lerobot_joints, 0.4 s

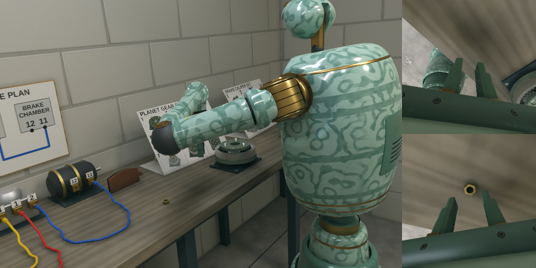R joints 84 66 -89 70 -119 92 -55, 504 -525 68, -1 -1 -100, 53 -85 0, 41. L joints 77 43 -67 118 126 -130 -28, 430 180 157, 1 -1 -100, 57 -82 1, 22. Torso joints 303. Base. Camera -350 1011 557, 65 -70 -28, -75 -66 -9
{"right_j1.pos": 84.2, "right_j2.pos": 65.9, "right_j3.pos": -88.8, "right_j4.pos": 69.9, "right_j5.pos": -119.2, "right_j6.pos": 92.0, "right_j7.pos": -55.2, "right_grip.pos": 37, "left_j1.pos": 76.7, "left_j2.pos": 43.3, "left_j3.pos": -66.8, "left_j4.pos": 118.1, "left_j5.pos": 126.0, "left_j6.pos": -129.9, "left_j7.pos": -28.2, "left_grip.pos": 20, "t1.pos": 302.5, "forward.pos": 0.0, "left.pos": 0.0, "turn_left.pos": 0.0}

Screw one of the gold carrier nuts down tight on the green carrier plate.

{"right_j1.pos": 82.7, "right_j2.pos": 65.5, "right_j3.pos": -88.6, "right_j4.pos": 69.2, "right_j5.pos": -118.6, "right_j6.pos": 90.3, "right_j7.pos": -54.8, "right_grip.pos": 42, "left_j1.pos": 76.7, "left_j2.pos": 43.3, "left_j3.pos": -66.8, "left_j4.pos": 118.1, "left_j5.pos": 126.0, "left_j6.pos": -129.9, "left_j7.pos": -28.2, "left_grip.pos": 20, "t1.pos": 302.5, "forward.pos": 0.0, "left.pos": -0.1, "turn_left.pos": 0.0}
